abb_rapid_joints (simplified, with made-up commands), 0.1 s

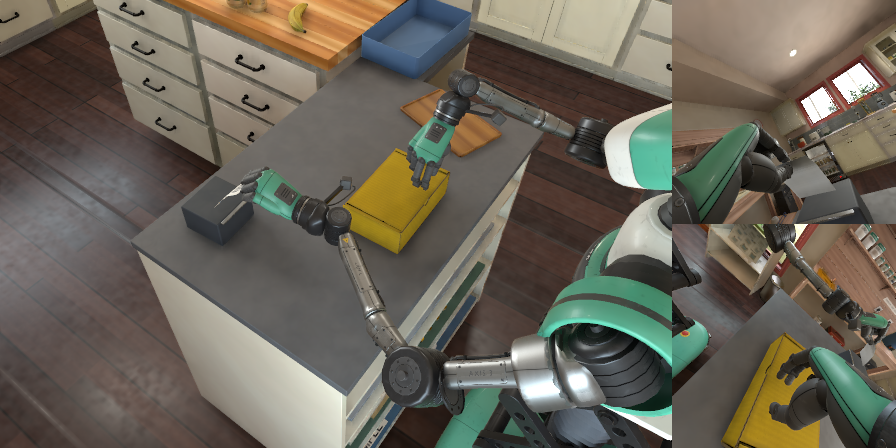R joints 50 37 -32 95 82 -91 -52, 497 -144 969, 6 -2 -100, 2 100 -2, 33, tips 15 23 125, 24 71 126, 6 70 125, -10 40 66, -21 39 60. L joints 53 23 -48 74 -46 -43 95, 760 165 1037, 86 6 -50, -48 -19 -86, 0, tips 15 -43 123, 18 -53 125, 6 -45 63, -10 -43 56, -22 -42 51. Torso joints 276. Base. Camera 125 715 1871, 39 -52 -76, -81 -59 0
T_ROB_R: MoveAbsJ [50.3,36.6,-31.8,95.0,81.6,-91.4,-51.7], v10, fine, tool0;
T_ROB_R: g_MoveTo 33.2;
T_ROB_R: Set_thumb [15.1,22.5,124.7];
T_ROB_R: Set_index [24.0,71.1,125.7];
T_ROB_R: Set_middle [6.0,70.3,125.0];
T_ROB_R: Set_ring [-9.8,40.1,66.3];
T_ROB_R: Set_little [-21.4,39.0,59.9];
T_ROB_L: MoveAbsJ [53.0,22.7,-48.2,74.1,-45.8,-43.1,94.7], v10, fine, tool0;
T_ROB_L: g_MoveTo 0.0;
T_ROB_L: Set_thumb [15.4,-43.4,122.9];
T_ROB_L: Set_index [17.9,-52.8,124.8];
T_ROB_L: Set_middle [6.4,-44.7,62.7];
T_ROB_L: Set_ring [-10.1,-42.9,55.9];
T_ROB_L: Set_little [-21.8,-42.1,51.0];
Set_torso [276.4];
Set_base [0.0,0.0,0.0];

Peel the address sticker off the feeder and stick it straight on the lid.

T_ROB_R: g_MoveTo 33.5;
T_ROB_R: Set_thumb [15.2,22.5,124.3];
T_ROB_R: Set_index [24.0,71.5,125.9];
T_ROB_R: Set_middle [6.0,70.5,125.1];
T_ROB_R: Set_little [-21.2,39.0,59.9];
T_ROB_L: MoveAbsJ [53.1,22.9,-48.1,74.2,-45.4,-43.1,94.4], v30, fine, tool0;
T_ROB_L: g_MoveTo 0.5;
T_ROB_L: Set_thumb [18.8,-57.3,117.0];
T_ROB_L: Set_index [19.7,-34.6,116.3];
T_ROB_L: Set_middle [6.4,-44.8,62.7];
T_ROB_L: Set_ring [-10.2,-43.2,55.8];
T_ROB_L: Set_little [-21.3,-41.7,51.3];
Set_base [-0.2,-0.1,0.0];
